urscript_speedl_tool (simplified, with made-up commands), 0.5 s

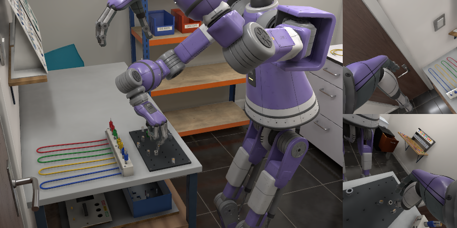R -56 708 1215, 0 100 0, 78 0 -63, 16, tips 15 31 124, 24 63 126, 6 62 125, -10 40 66. L -113 277 968, 0 100 0, 94 0 35, 96, tips 15 12 123, 21 -106 124, 4 -106 125, -13 -107 122. Base. Camera 773, 0 45 89, 100 1 0

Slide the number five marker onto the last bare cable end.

right: speedl(in_tool([0.007, -0.015, 0.082, 0.00, 0.00, 0.00]), a=5)
right: rq_move(214)
right: set_thumb([0.000, 0.000, 0.000])
right: set_index([0.000, 0.000, 0.000])
right: set_middle([0.000, 0.000, 0.000])
right: set_ring([0.000, 0.000, 0.000])
left: speedl(in_tool([0.000, 0.000, 0.000, 0.00, 0.00, 0.00]), a=5)
left: rq_move(0)
left: set_thumb([0.000, 0.000, 0.000])
left: set_index([0.000, 0.000, 0.000])
left: set_middle([0.000, 0.000, 0.000])
left: set_ring([0.000, 0.000, 0.000])
set_base([0.000, 0.000, 0.000])
